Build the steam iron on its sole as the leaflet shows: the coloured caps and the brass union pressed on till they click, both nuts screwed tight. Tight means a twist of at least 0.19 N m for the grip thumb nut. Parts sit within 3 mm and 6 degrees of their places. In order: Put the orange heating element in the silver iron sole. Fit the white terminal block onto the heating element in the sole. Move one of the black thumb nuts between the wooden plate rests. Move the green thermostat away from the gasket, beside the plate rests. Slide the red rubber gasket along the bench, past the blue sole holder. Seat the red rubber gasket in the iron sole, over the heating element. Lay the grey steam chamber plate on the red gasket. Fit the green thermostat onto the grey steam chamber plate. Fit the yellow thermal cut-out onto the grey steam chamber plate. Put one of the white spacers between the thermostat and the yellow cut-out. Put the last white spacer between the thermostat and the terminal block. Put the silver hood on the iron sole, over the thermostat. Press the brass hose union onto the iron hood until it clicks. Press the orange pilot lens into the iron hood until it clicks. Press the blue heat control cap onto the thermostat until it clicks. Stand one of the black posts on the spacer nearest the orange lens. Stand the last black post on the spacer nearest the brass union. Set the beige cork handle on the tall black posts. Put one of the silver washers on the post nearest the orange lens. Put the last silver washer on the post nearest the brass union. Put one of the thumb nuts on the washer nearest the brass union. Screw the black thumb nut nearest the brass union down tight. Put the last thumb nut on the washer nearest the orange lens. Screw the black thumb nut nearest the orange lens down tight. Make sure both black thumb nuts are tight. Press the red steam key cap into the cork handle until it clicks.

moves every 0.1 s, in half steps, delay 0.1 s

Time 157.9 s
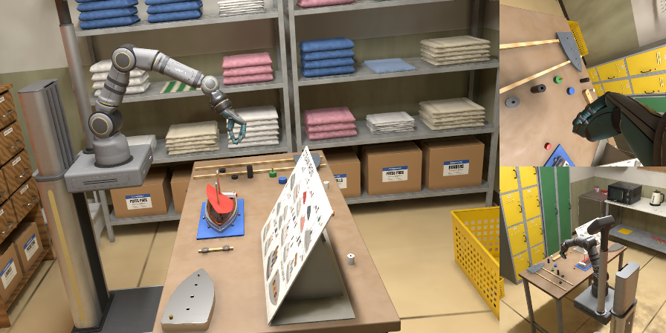C521 R478635675483593466598515491000t513536604i518543605m504541605e389557700

R481490387527586462500e491498477
R482490404523572467500e491498479
R484490423519556474500
R488492443514540480500
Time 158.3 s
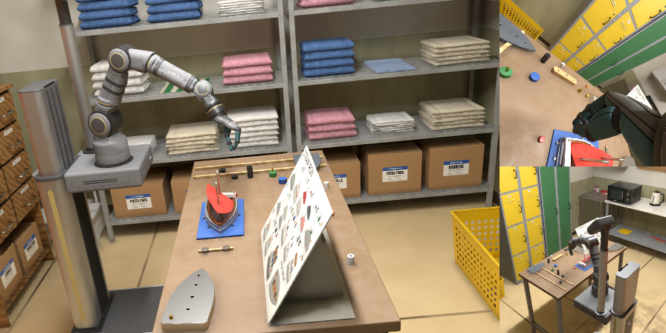C521 R476634658491599488586502449000t513536604i518543605m504541605e387556696

R491496464508526488500
hold
hold
hold
